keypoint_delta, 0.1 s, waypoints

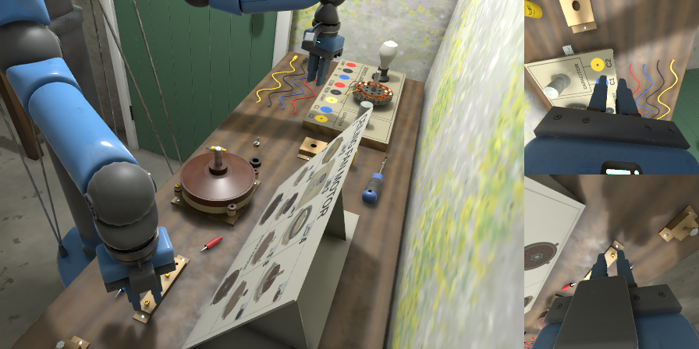R -142 542 320, 0 100 0, -90 0 -44, 21. L 181 453 934, 0 100 0, -74 0 67, 20. Base. Camera 1395, 5 65 76, 100 -8 0

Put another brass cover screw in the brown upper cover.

R499523500500500500500500500 L501500499498500500498500501 B500500500
